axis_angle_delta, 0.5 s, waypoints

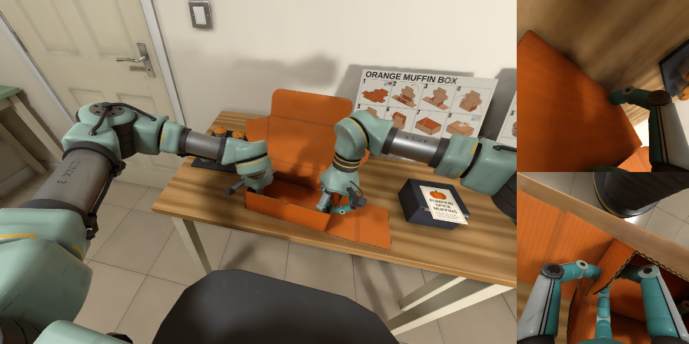R 490 -86 36, -17 2 -99, 13 99 0, 1, tips 0 -11 131, 7 5 132, -5 4 132. L 563 132 17, 49 4 -87, 17 97 14, 6, tips 0 18 132, 4 -5 132, -7 -5 132. Base. Head 14 44. Camera 102 20 525, 70 17 -69, 24 -97 0

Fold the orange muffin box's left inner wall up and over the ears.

right position: 1.2 -0.6 0.9; rotation: -0.14 -0.99 0.00 6.2; gripper: 3.7; thumb: 0.0 -1.8 0.1; index: 1.7 1.0 0.0; middle: -1.9 0.9 0.0
left position: 0.2 0.2 -1.2; rotation: 0.43 -0.58 0.69 2.1; gripper: 0.0; thumb: 0.0 -0.4 -0.2; index: -0.5 0.6 -0.4; middle: 0.5 0.4 -0.3
base: 0.0 0.0 0.0
